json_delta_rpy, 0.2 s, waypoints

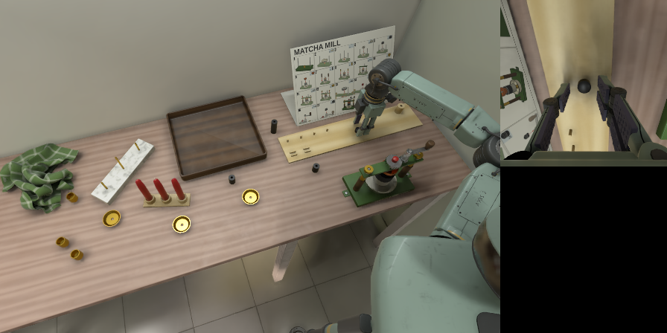R 775 79 40, 0 0 -100, -93 -37 0, 43. Base. Camera 30 364 941, 50 8 -86, 14 -99 -1

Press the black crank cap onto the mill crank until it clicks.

{"arm": {"position": {"x": -0.5, "y": 0.3, "z": -10.3}}, "base": {"forward": 0.0, "left": 0.1, "turn_left": 0.0}}
